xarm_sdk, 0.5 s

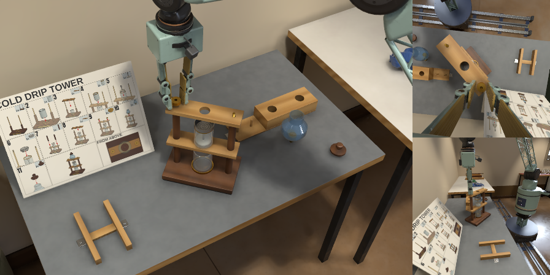R 909 44 296, 0 0 -100, 49 87 0, 35. Base. Camera 300 893 1275, 35 -58 -74, -84 -54 3
arm.set_servo_cartesian([908.6, 44.5, 295.9, -180.0, 0.0, 150.8])
arm.set_gripper_position(170)
base.move(0.0, 0.0, 0.0)

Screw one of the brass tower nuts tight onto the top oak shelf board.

arm.set_servo_cartesian([908.6, 44.4, 296.0, -180.0, 0.0, 147.6])
arm.set_gripper_position(103)
